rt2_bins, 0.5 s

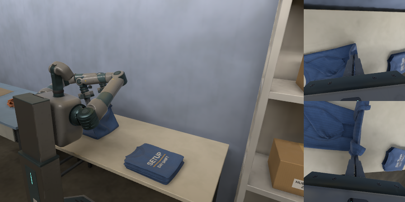R 387 98 1027, 2 -32 -95, 11 -94 32, 4. L 614 118 1027, 3 -33 -95, 10 -94 33, 5. Base. Camera -666 -1123 1664, 81 49 -32, 53 -84 5

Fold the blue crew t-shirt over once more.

0 128 127 128 128 128 128 250 128 124 128 128 128 128 246 128 128 128
